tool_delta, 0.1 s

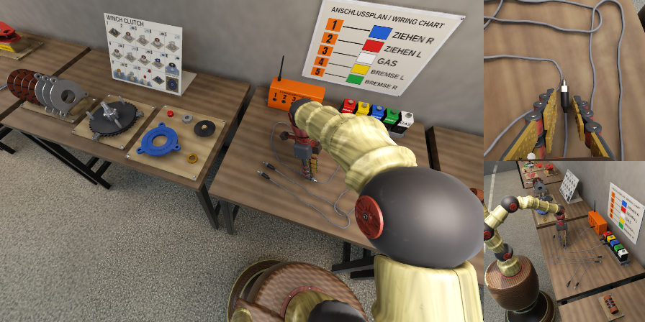R 257 696 378, 29 94 -19, -54 0 -84, 25. Base. Camera 740, 0 85 52, 100 0 0

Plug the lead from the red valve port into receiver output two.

R496500514500500500500
